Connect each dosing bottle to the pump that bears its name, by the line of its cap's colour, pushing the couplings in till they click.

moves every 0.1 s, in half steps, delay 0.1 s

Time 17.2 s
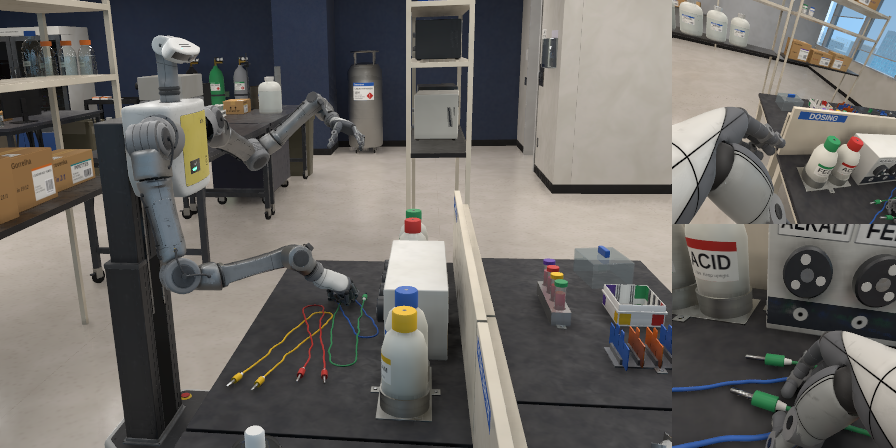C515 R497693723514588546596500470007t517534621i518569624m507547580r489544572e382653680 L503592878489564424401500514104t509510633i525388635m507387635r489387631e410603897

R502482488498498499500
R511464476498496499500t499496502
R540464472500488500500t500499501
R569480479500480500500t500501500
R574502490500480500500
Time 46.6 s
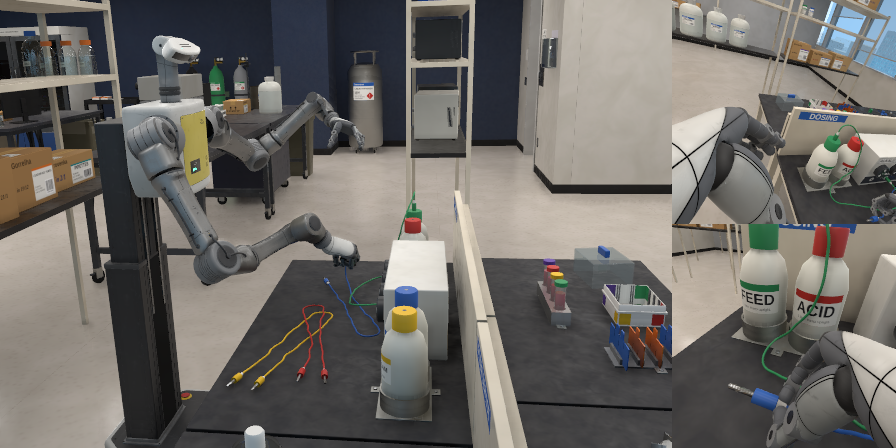C515 R500676759510586549598500480000t518540622i520560623m507547572r489545564e407644677 L503593878489564424401500514104t509510633i525388635m507387635r489387631e410603897

R495482456498546499500t501512495i501489494m500500497r500501497e470520529
R493490455498546499500t501512495m500501498e486508513
R495496456500548500500t501512495m500501498r500501499e495502509
R495500456500548500500t501512495m500501499r500501499e503500506
R495502456500548500500t501512496m500501499e500504516
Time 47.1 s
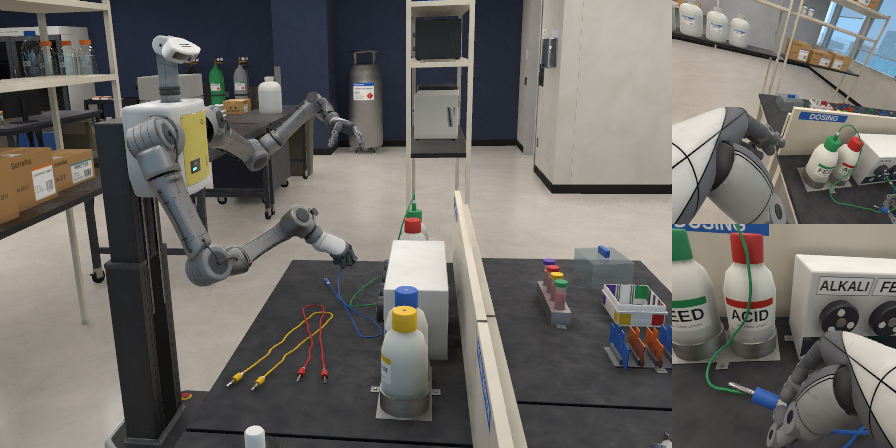C515 R500673747529586541581500442000t518541622i519559623m507548568r489546561e402647681 L503593878489564424401500514104t509510633i525388635m507387635r489387631e410603897

R496504454498546499500t501512496
R495506456497546501500t501512495
R496506457499548502500t501512495
R496506457500548500500t501512495
R499508456498548499500t501512495e504502539
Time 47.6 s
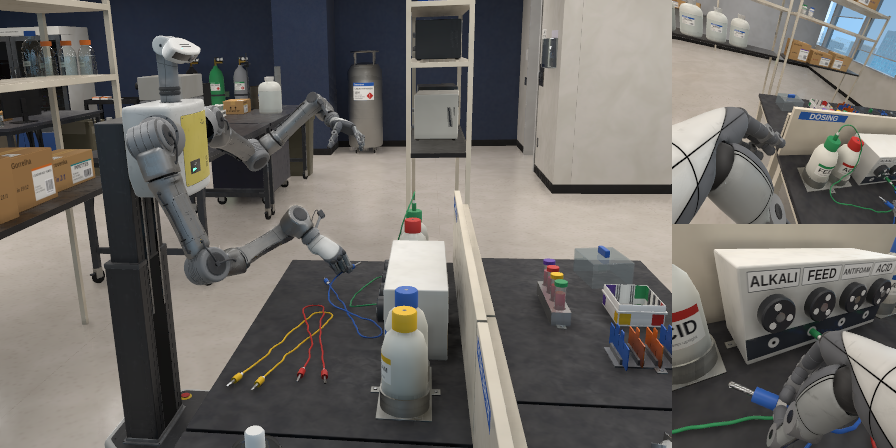C515 R500675737542587527554501416000t518541622i519559623m507549568r489546560e399649688 L503593878489564424401500514104t509510633i525388635m507387635r489387631e410603897

R502510455498548499500t501512495
R506512455499548502500t501512495
R511514458499548502500t501512495
R518518462498546499500t501512495e534484542
R527524467498546499500t501512495e554474530
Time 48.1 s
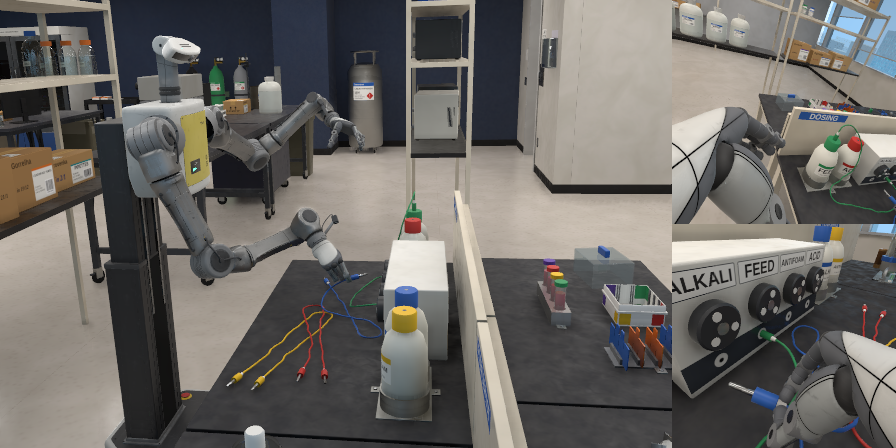C515 R503678725549587507514500401000t518541622i519559623m507549568r489546560e401649698 L503593878490564424401500514104t509510633i525388635m507387635r489387631e410603897

R534528471500544500500t501512495e571464521
R538528480500530500500t501512495e568464513
R537526486500514500500t501512495e552472510
R521514491t501512495
R505502496t501512495
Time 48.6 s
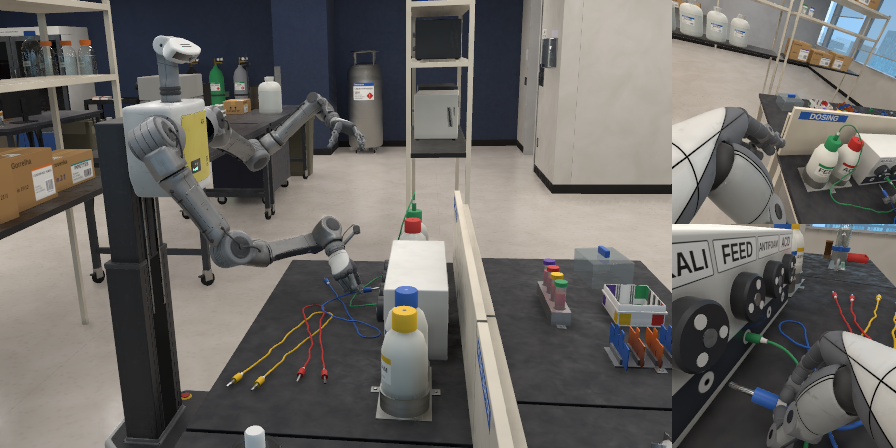C515 R512686718550587493487500401000t518541622i519559623m507549568r489546560e416642703 L504593878489564424401500514104t509510633i525388635m507387635r489387631e410603897

R498498499500500500500t501510496i502490495
R498498499t500506498i501494498
Rt500505498i501495498
Rt500505498
hold
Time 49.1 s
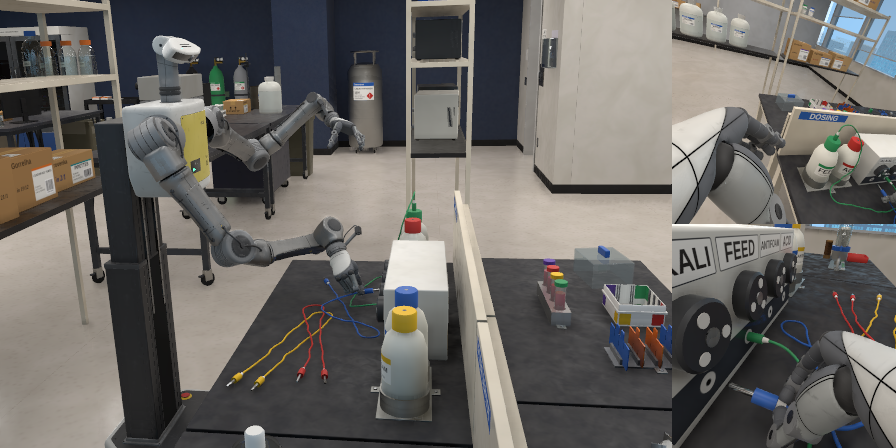C515 R512686718549587493487500401000t518540622i519560623m507549568r489546560e416642703 L503593878489564424401500514104t509510633i525388635m507387635r489387631e410603897

R498498499
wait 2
R511504497501500503500e521486500
R522506494502502505500e533478502
R527504492502502505500t501507498e537476504
R524502493t501506498e532478504
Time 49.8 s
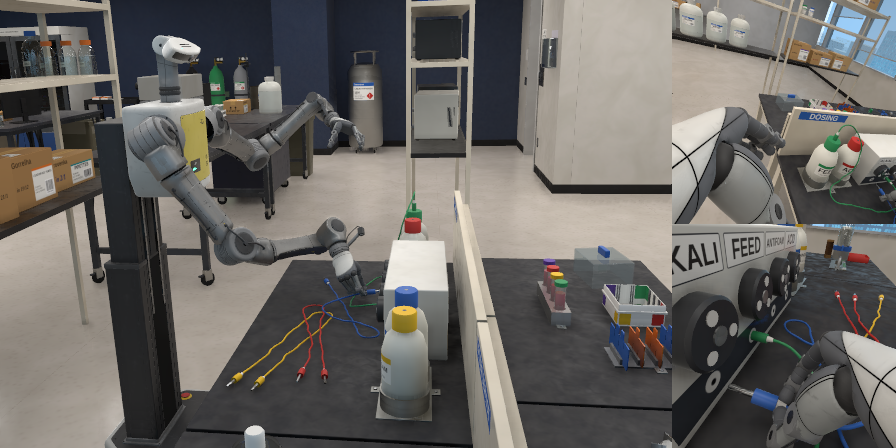C515 R516687718547588493486500401000t518540622i519560623m507549568r489546560e421638703 L503593878490564424401500514104t509510633i525388635m507387635r489387631e410603897

R519500494501500503500
R515498494
R511496497
R511498497e519486499
hold
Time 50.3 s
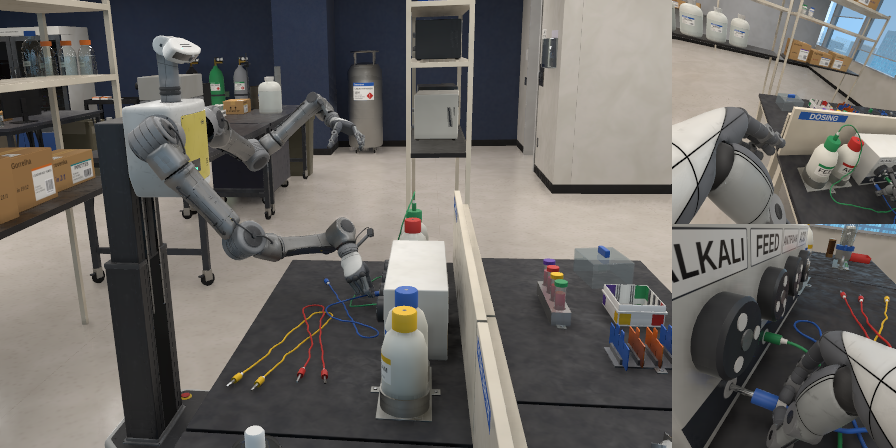C515 R520687717546589493486500401000t518540622i519560623m507549568r489546560e425636704 L503593878490564424401500514104t509510633i525388635m507387635r489387631e410603897

hold
hold
R501492498501500503500
R501488498500500504500
R503486499502500505500
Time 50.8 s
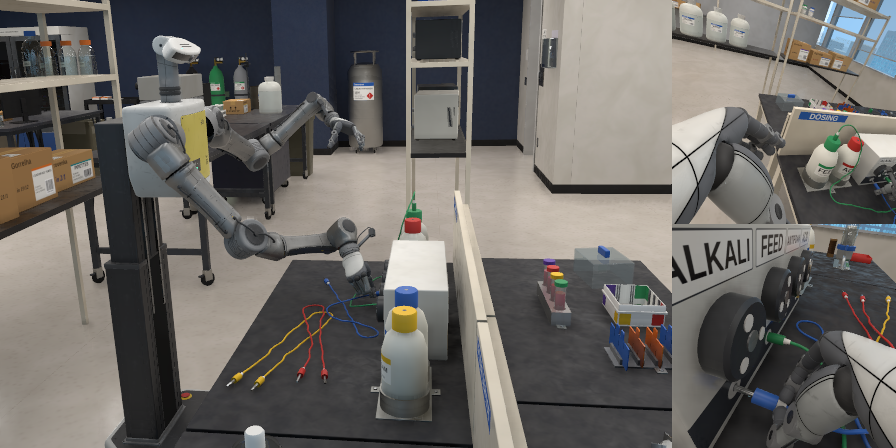C515 R522687717545589494486500401000t518540622i519560623m507549568r489546560e427634703 L503593878489564424401500514104t509510633i525388635m507387635r489387631e410603897

R504490497502500505500t501507498
R509492496t501508497i501493497
R517494494t501509497i502492496e525478505
R523496495500500500500t501511496i502490495e530472503
R524498493t501512496i502489495e529474505
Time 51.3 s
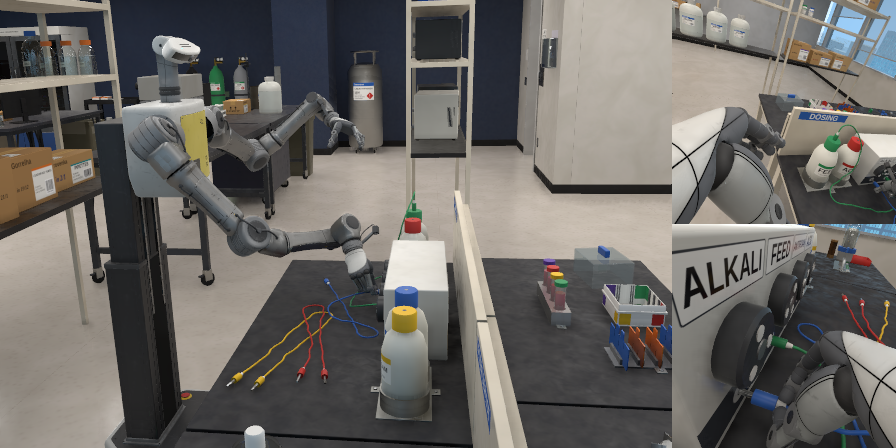C515 R523685717542591494486500401000t518540622i519560623m507549568r489546560e429632704 L503592878490564424401500514104t509510633i525388635m507387635r489387631e410603897

R526496494t501513495i502488494e526476510
R531496494t501513495
R534496491t501514495
R532496492t501514495e527472513
R526494494t501514495e523476508
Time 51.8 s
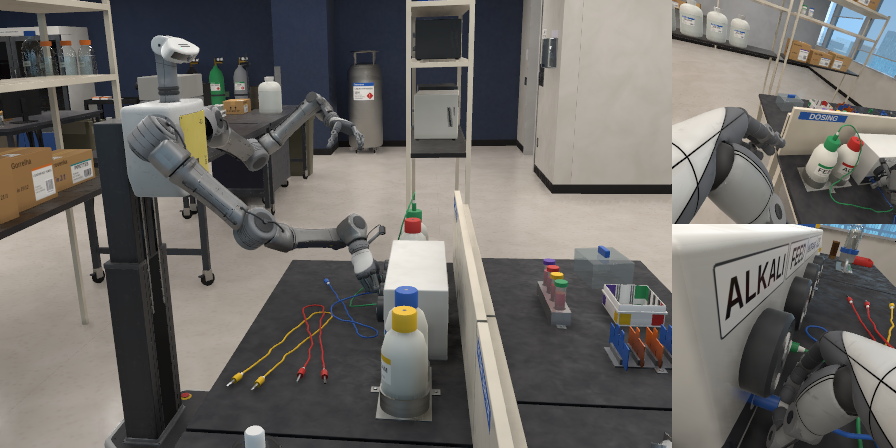C515 R527686716541591494485500401000t518540622i520559623m507549568r489546560e434627705 L503592878490564424401500514104t509510633i525388635m507387635r489387631e410603897

R524494493t501514495e518482510
R517494494t501514494e509492505
R507494495t501514494e503500499
R502494496t501514494e501500498
R496494498t501514495e501500498
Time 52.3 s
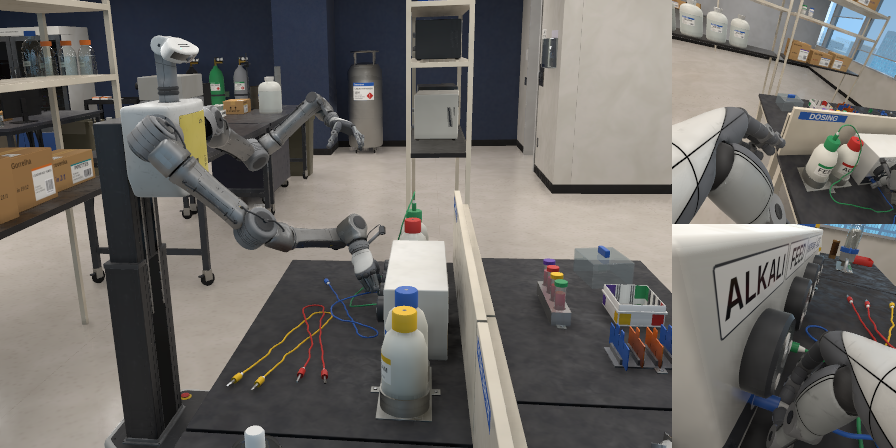C515 R527685716542591494486500401000t518539622i520559623m507549568r489546560e434628704 L503593878489564424401500514104t509510633i525388635m507387635r489387631e411603897

R496494498t501514495
Rt502514495
Rt502514494
R499496497t502514494
R496498498t502514494i502488493
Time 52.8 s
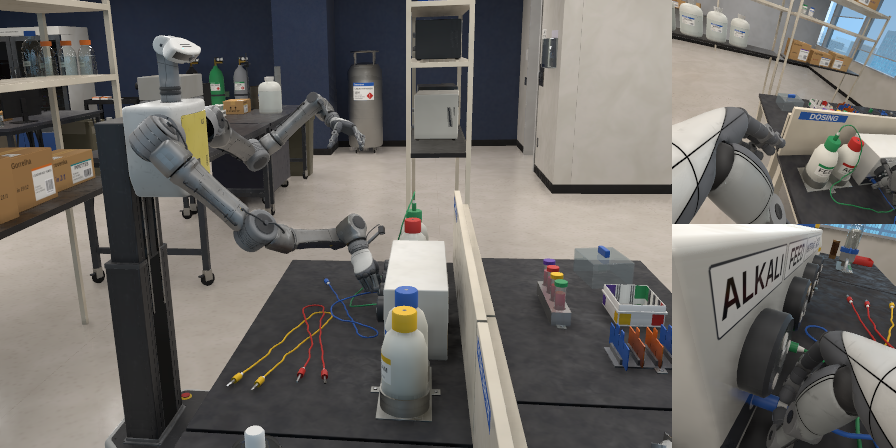C515 R527685716542591494486500401000t518540623i520559624m507549568r489546560e434628703 L503593878490564424401500514104t509510633i525388635m507387635r489387631e410603897

Rt502514494
Rt502514494
Rt501514494
Rt501514494
Rt501514494
Rt501514494
Rt501514494
Rt501514494
Rt501511496i501490495m500500501r500500501
Rt499501498i499501498m500499506r500498505
Rt498490499i497512500m500497509r500500507
Rt498487499i498515500m500499509r500498509
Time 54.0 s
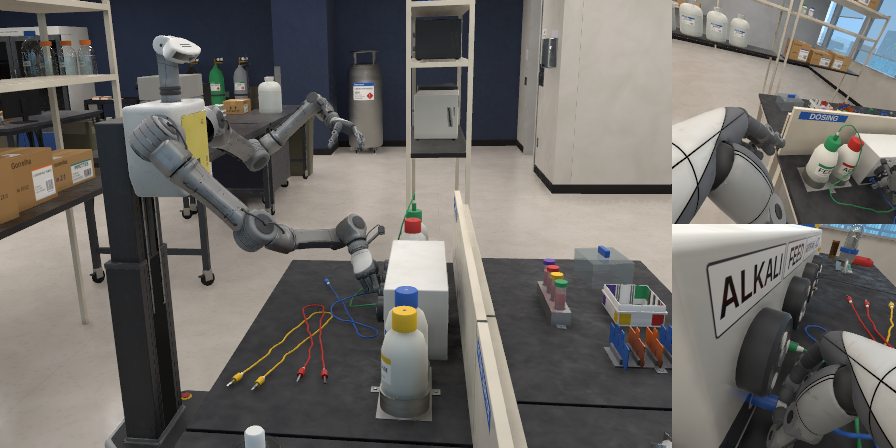C515 R527685716542591494486500401000t518539622i520561623m507548571r489545563e433628703 L503593878489564424401500514104t509510633i525388635m507387635r489387631e410603897

Rt498488500i498513501m500499505r500498507
Rt499494500m499501504
Ri500501500
hold
hold
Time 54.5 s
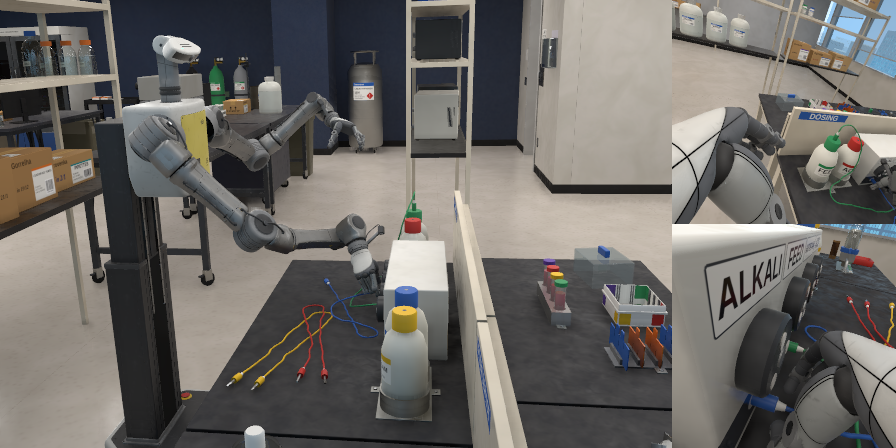C515 R527685716542591494486500401019t516526622i518575623m506547580r489543571e433628703 L503593878489564424401500514104t509510633i525388635m507387635r489387631e410603897

hold
R488488500
R473474503
R457462508500496500500
R442456514498488499500
R442458518499476497500
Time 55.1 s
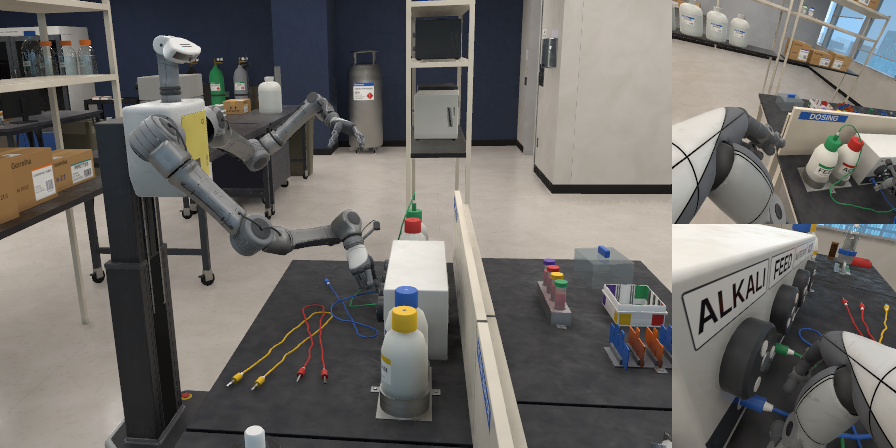C515 R521680718542591495488500401019t516526622i518575623m506547580r489543571e428633697 L503593878489564424401500514104t509510633i525388635m507387635r489387631e410603897

R454468518498462495500e465524440
R464478516498452495500e470516431
R467482518497450496500e471510432
R467484518497450496500e475506434
R470484522497450496500e480498437
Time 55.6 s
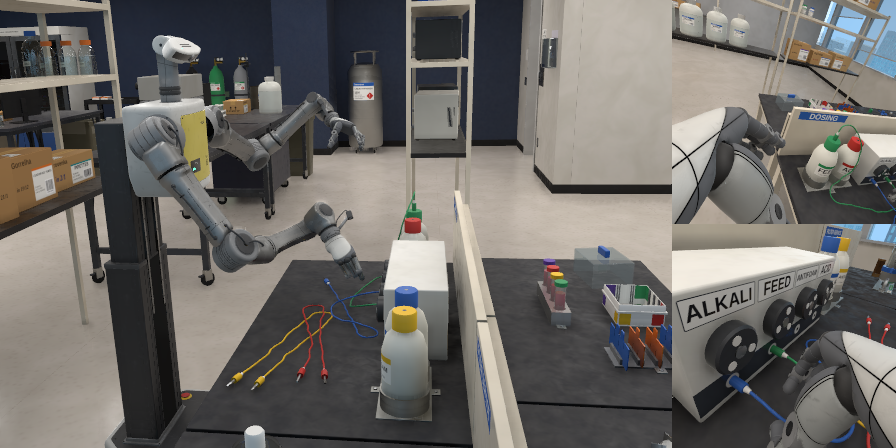C515 R510673724545589510525498403019t516526622i518575623m506547580r489543571e419638680 L503593878489564424401500514104t509510633i525388635m507387635r489387631e410603897

R472486521495450497500e485492439
R474486522494450499500e492486443
R476486523493450501500i499500500e498484446
R478486524493450501500e501480448
R478488524493450501500e505474450
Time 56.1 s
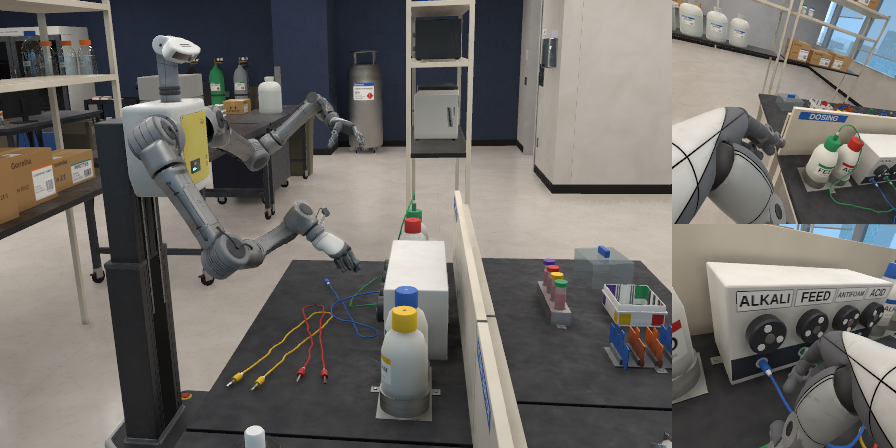C515 R503669730539589522561493421019t516526622i518575623m506547580r489543571e416636668 L503593878489564424401500514104t509510633i525388635m507387635r489387631e410603897

R478490524493450501500e508470452
R479490525492450502500e514468458
R481490526491450504500e518466462
R480492528491452504500e523462467
R479492530491452504500
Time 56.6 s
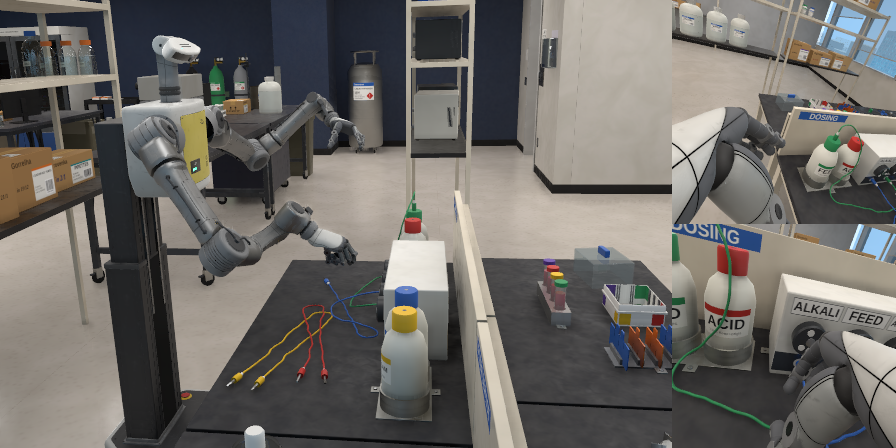C515 R497667738524592530591488461019t516526622i517575624m506547580r489543571e420626654 L503593878489564424401500514104t509510633i525388635m507387635r489387631e410603897

R479496530490450506500
R479498530492450507500
R481502531493450508500e536452484
R481506531495452509500e541450488
R482514529494452511500
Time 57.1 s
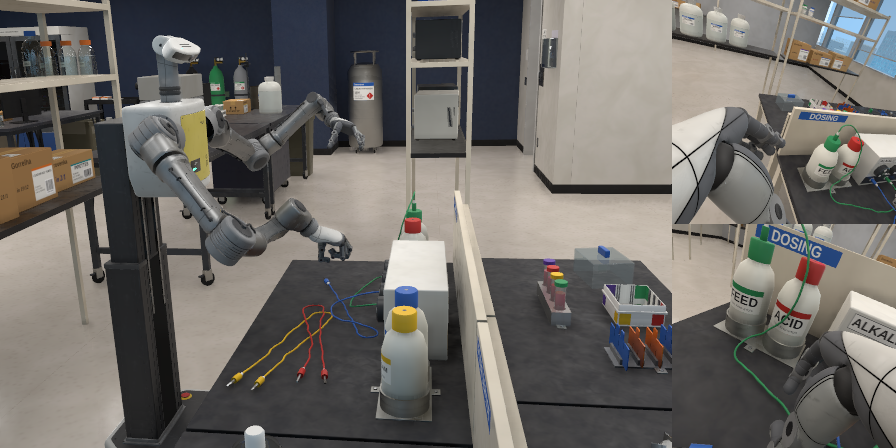C515 R491667746508596529600491501019t516526622i517575624m506547580r489543571e425618649 L503593878489564424401500514104t509510633i525388635m507387635r489387631e410603897

R485524528492452510500
R488534521495460509500
R492546514497474505500
R496540507
hold
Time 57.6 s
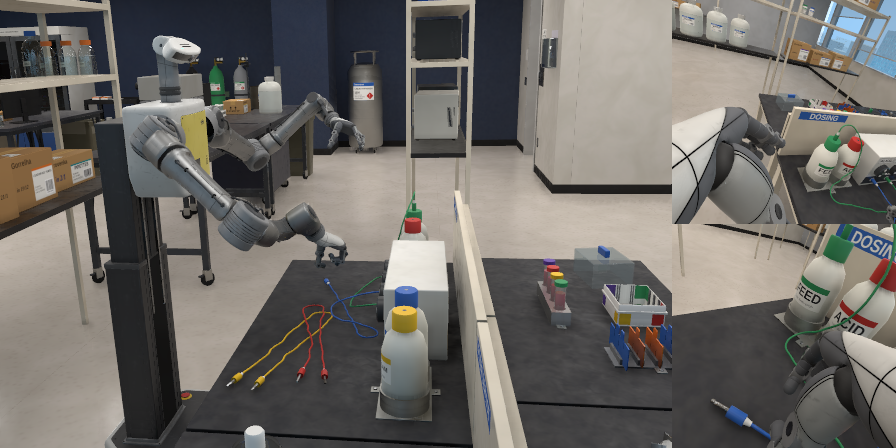C515 R487677752491597523592500538019t516526622i517575624m506547580r489543571e433611651 L503593878489564424401500514104t509510633i525388635m507387635r489387631e410603897

hold
R498498499500500500500
hold
hold
R496514503506504501500t500503500i500496500
R493536508515510506500t501504500i501495500
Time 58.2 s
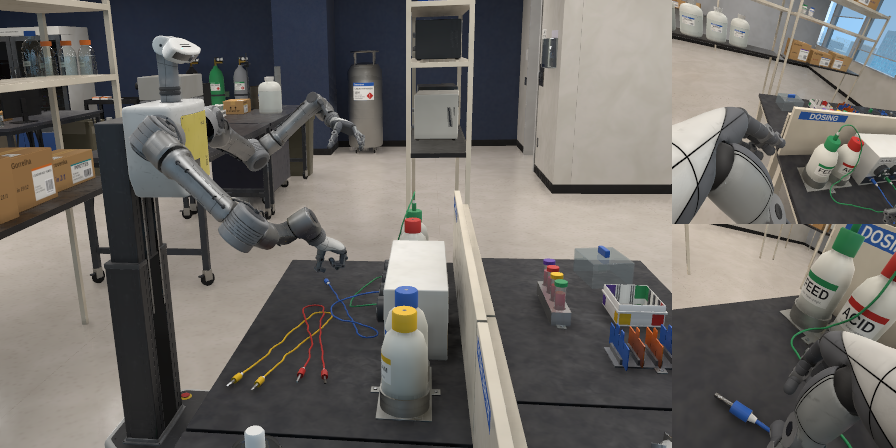C515 R487678753491597523592500538018t516526622i517575624m506547580r489543571e432613652 L503593878489564424401500514104t509510633i525388635m507387635r489387631e410603897

R492554511521514507500i501495500e461554517
R491560516521516507500t500501501i500499500e456560522
R490554515516512504500t500503500i500496499m500500499r500500499e463552525
R492540511t500501500i500499500m501500500r500501500e477536521
R496522507t500502500i500498500e489518517
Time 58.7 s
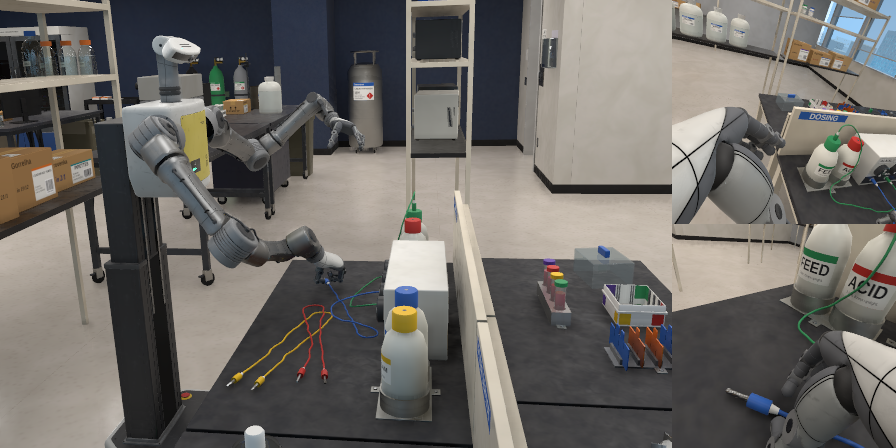C515 R485692757488592539596500528011t516531622i518570623m506547579r489543571e423625656 L503592878489564424401500514104t509510633i525388635m507387635r489387631e410603897

Rt500506499i501494498m500500499r500500498
Rt500508498i501492497m500500496r500500497
Rt500507499r500500497
Rt499497501i499503502m500500502r500500502
Rt500499502i500502503
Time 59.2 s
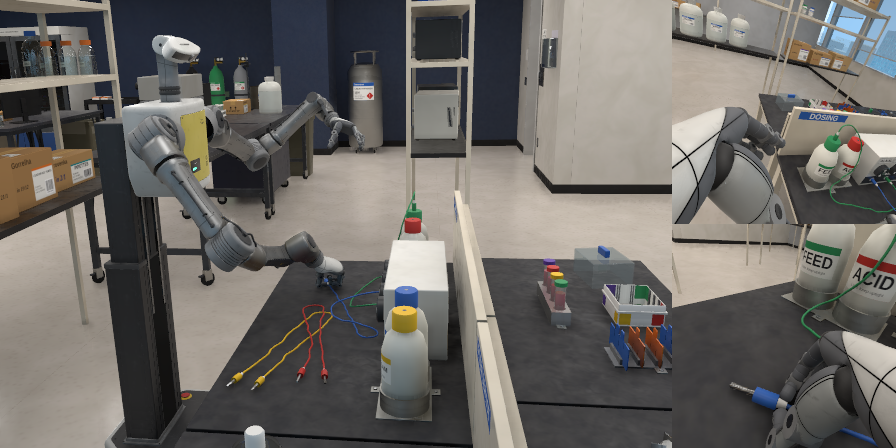C515 R485694758489591539596500528000t518538621i519562621m507547576r489544568e422626657 L503593878489564424401500514104t509510633i525388635m507387635r489387631e410603897

R499500497t500502501i500499502
Ri500497501
Rt501504501i500496501
Rt500503501i500496501
R496502498t500499500i500501500
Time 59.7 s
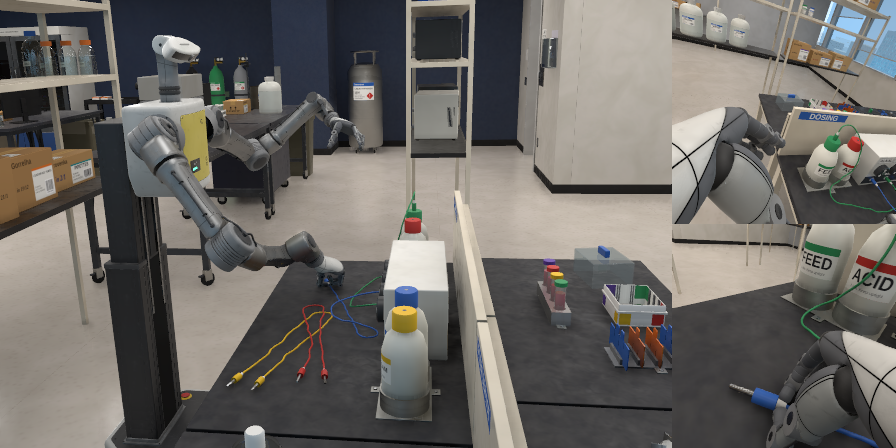C515 R486693758489591539596500528000t518540622i519561624m507547580r489544571e423626657 L503593878489564424401500514104t509510633i525388635m507387635r489387631e410603897

Rt500504498i500496498m500500499r500500499
Rt501509496i502492495m500500497r500500497
R496484498t501512496i502489495m500500496
R496456498t501511496r500500497
R498422499496498498500t500509497i501491496m500500497r500500497
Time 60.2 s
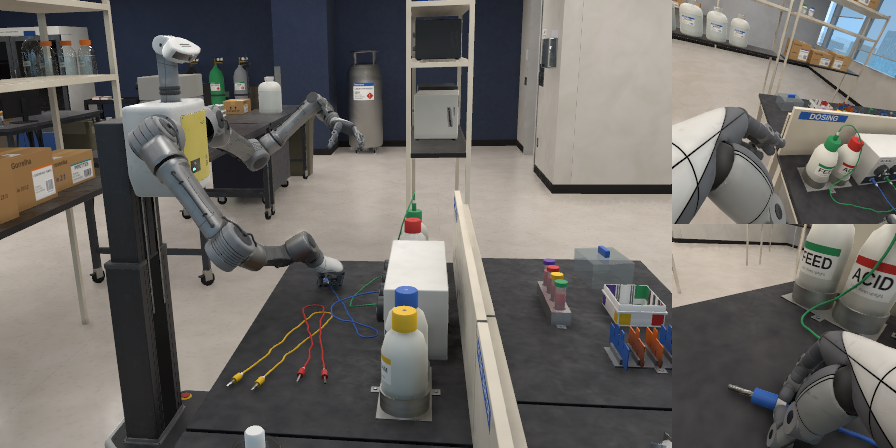C515 R485693758489592539596500528000t518541621i520560623m507547577r489544569e423626657 L503593878489564424401500514104t509510633i525388635m507387635r489387631e410603897

R497400501492496493500t500505499i500494498m500500497r500500497e542446477
R497386501488494489500t500507498i501493497m500500497r500500497
R497382496484492487500t501509497i502491496m500500497r500501497
R501386482482490488500t501511496i502490495m500500497r500501497
R504396459480488487500t501512495i502489494m500500497r500501497e540410465
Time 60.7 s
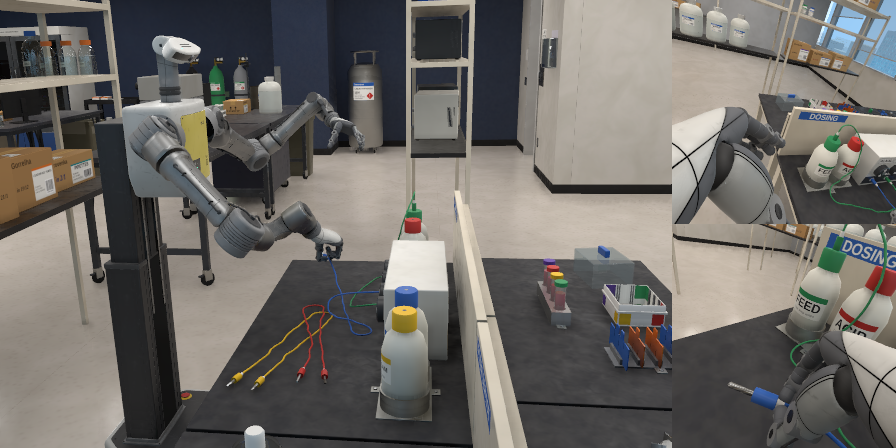C515 R486668758495595531595495531000t518541622i519560623m507547572r489544564e431613651 L503593878489564424401500514104t509510633i525388635m507387635r489387631e410603897

R508410436481488485500t501512495i502488494m500501497e524408452
R512426415479490484500t501512495r500501498e507412442
R515444403479490484500t501512495e491420438
R516454397479488484500t501512495m500501499r500502499e478424436
R517462395479488484500t501512495e468432437
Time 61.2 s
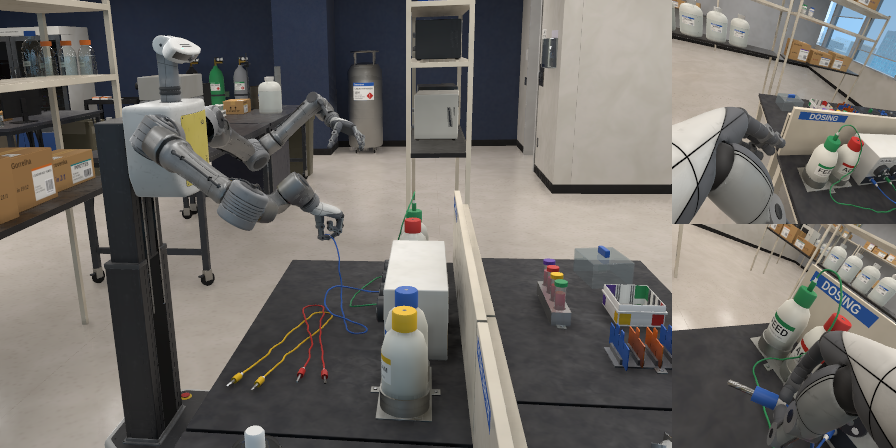C515 R489646737507599512590488543000t518542622i520560623m507548568r489546560e433588634 L503592878489564424401500514104t509510633i525388635m507387635r489387631e410603897

R515468394479490484500t501510496i502490495e462438440
R516470392477490483500t501506498i501494497e459440446
R515470394477488483500t500505499i500495498e454442447
R516468392477488483500e451444452
R516470392478488481500t500505498e445448454
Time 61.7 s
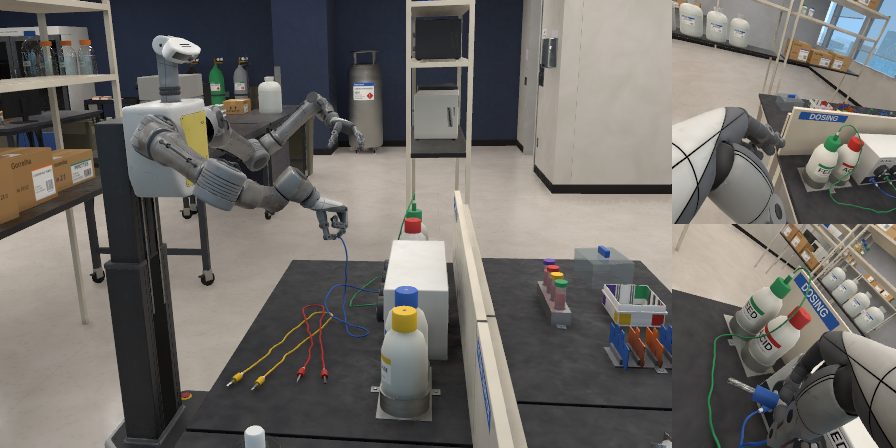C515 R495637709523597494582484555000t518541622i519560624m507549568r489547560e421572619 L503593878489564424401500514104t509510633i525388635m507387635r489387631e410603897

R516470392478490481500t500506497i501494497e448452462
R516472392477490483500t500507497i501493497
R516470392477488483500t500506498i501494497
R515472394478488481500t500507498i501493497
R516472392478490481500
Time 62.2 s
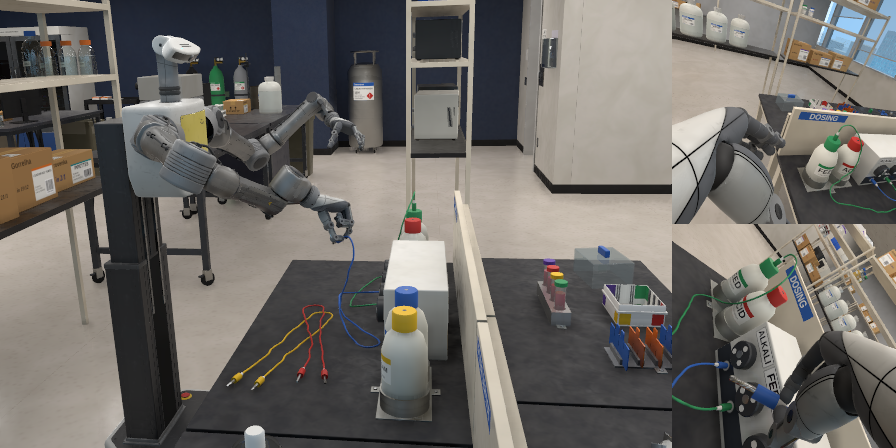C515 R500629680539589478573484566000t518541622i519560624m507549568r489547560e405561609 L503593878489564424401500514104t509510633i525388635m507387635r489387631e410603897

R516472392478490481500t501508497i502492496
R516472392477490483500t500506498i501494498
R516472392477488483500t500507497i501493497
R516472392478490481500t501506498i501494497
R514472391480490482500t501508497i502493496
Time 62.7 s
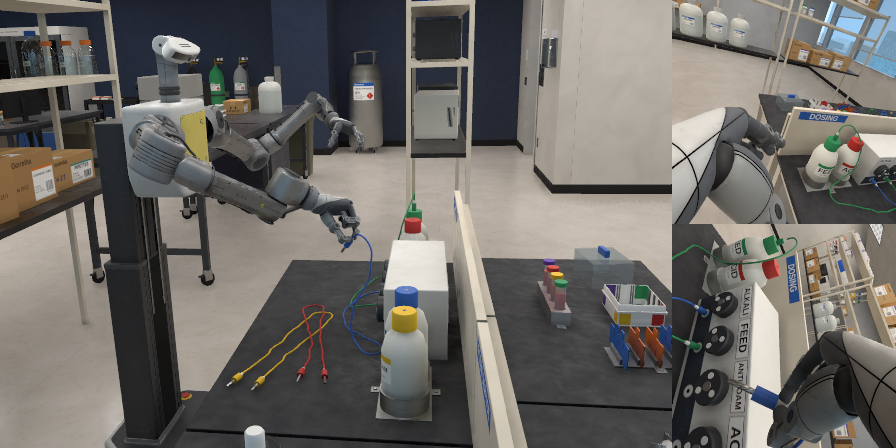C515 R506622651556576466563487576000t518541622i519560624m507549568r489547560e391556605 L503593878489564424401500514104t509510633i525388635m507387635r489387631e410603897

R514472391480490482500t500506498i501494497
R517472391480490482500t501508497i501493496
R520476392479490484500t501509497i501491496
R525476393479490484500t501510496i502490495
R535480396482490483500t501511496i502489495
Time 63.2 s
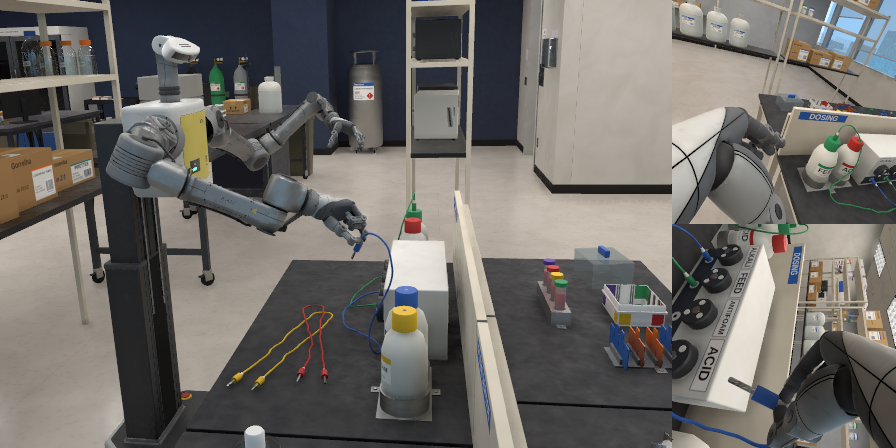C515 R511614623570559460554493584000t518541622i519560624m507549568r489547560e382561603 L503592877490564424401500514104t509510633i525388635m507387635r489387631e410603897

R548486401484492484500t501512495i502488494
R564496417483492486500t501513495
R580506437483494486500t501513495
R579514459488496489500t501513495
R568514480t501513495
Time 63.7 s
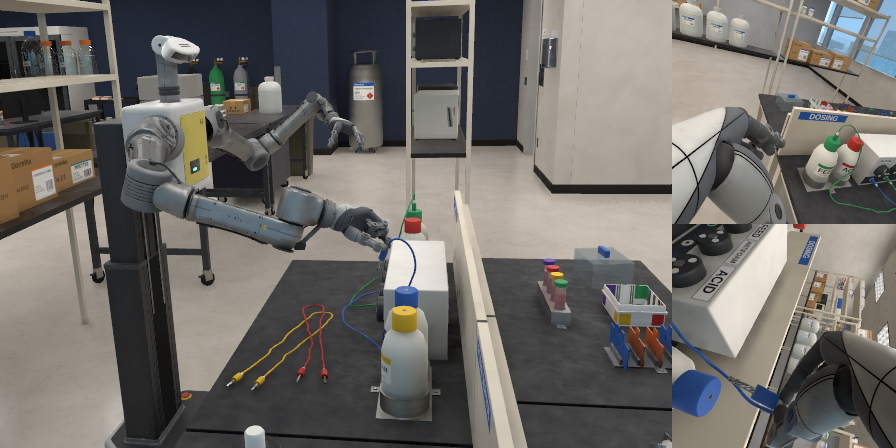C515 R528613600580544458547500588000t518542622i519560624m507549568r489547560e395577607 L503592877490564424401500514104t509510633i525388635m507387635r489387631e410603897

R541508495t501513495i502488494
R517500502t501513495
Rt501511496i502489495
R496498503t501507498i502493497
Rt500506498i501494497
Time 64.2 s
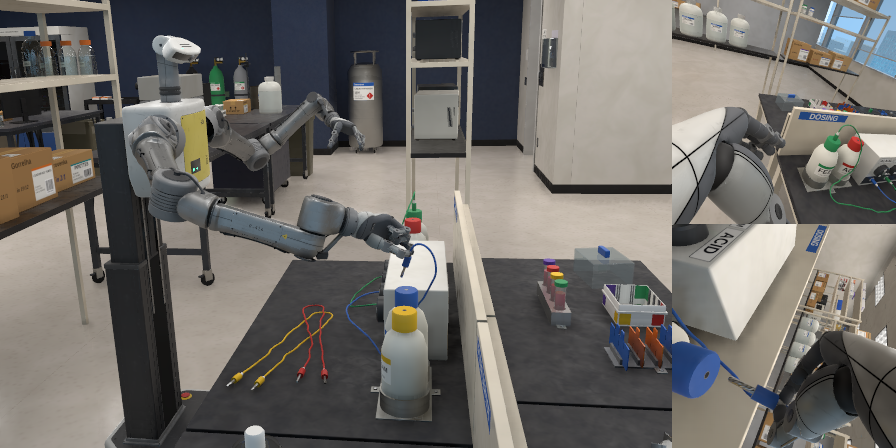C515 R536614599580542458546500589000t518542622i519560624m507549568r489547560e401579610 L503592877489564424401500514104t509510633i525388635m507387635r489387631e410603897

hold
Rt501507497
Rt501507497
R496498503
hold
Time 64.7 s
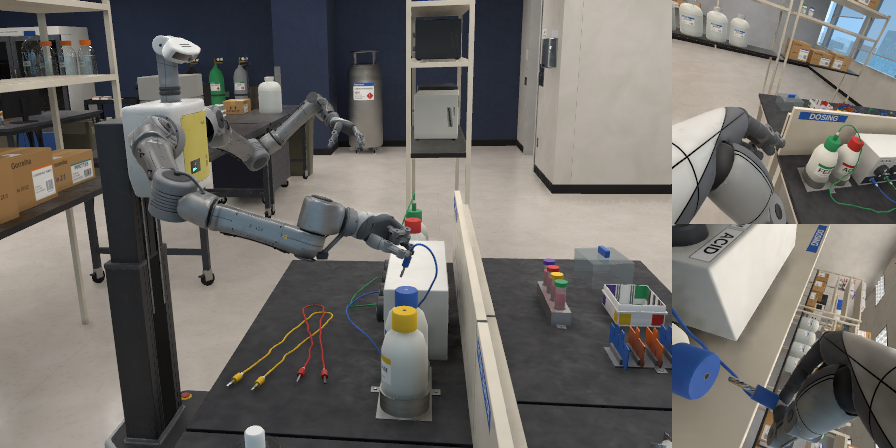C515 R536615599580542458547500589000t518541623i519560624m507549568r489547560e401579610 L503592877489564424401500514104t509510633i525388635m507387635r489387631e410603897

hold
R497500501499500497500
R496504503497500489500
R495508502493500480500
R491510500491500475500i502493497
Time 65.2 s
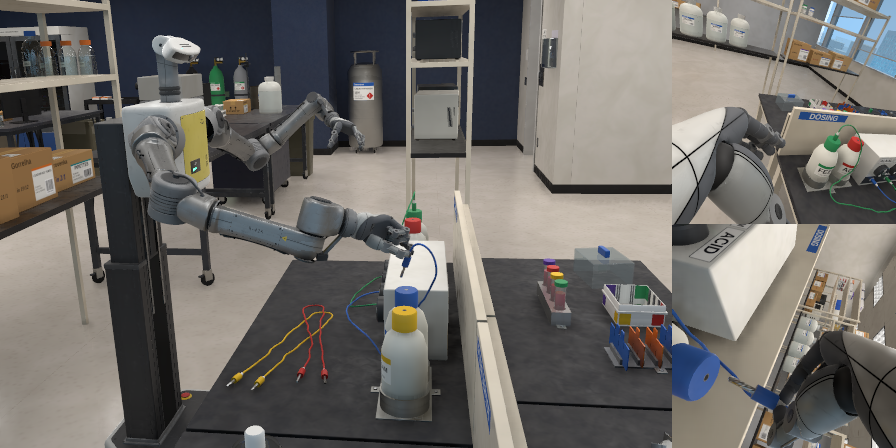C515 R536615600582538457546499589000t518541623i519560624m507549568r489547560e399586611 L503593878489564424401500514104t509510633i525388635m507387635r489387631e410603897

R489512499490500472500
R489512499490500472500t501509497i501491496
R492512498491502475500t501510496i501490495
R494506499494502483500t501511496i501489495
R496502500t501513495i502488494
